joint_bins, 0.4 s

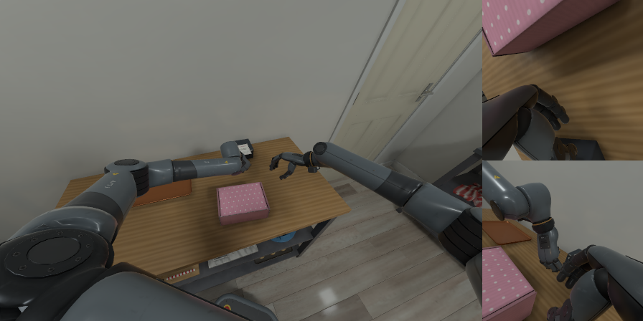R joints 64 42 -70 77 118 -37 -28, 623 11 158, -18 38 -91, 55 81 22, 40, tips 17 19 123, 26 75 125, 6 75 125, -15 75 121. L joints 49 47 -70 82 43 -43 -67, 701 221 78, 74 39 -54, 10 74 67, 31, tips 17 -23 123, 26 -71 125, 6 -71 125, -15 -72 121. Torso joints 781. Base. Head 18 45. Camera 128 25 698, 67 21 -71, 30 -95 0

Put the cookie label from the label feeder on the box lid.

128 128 128 128 128 128 128 105 128 128 128 128 128 128 128 128 128 128 128 128 143 117 116 113 140 123 51 84 128 128 128 128 128 128 128 128 128 128 128 128 128 128 128 128 128 128
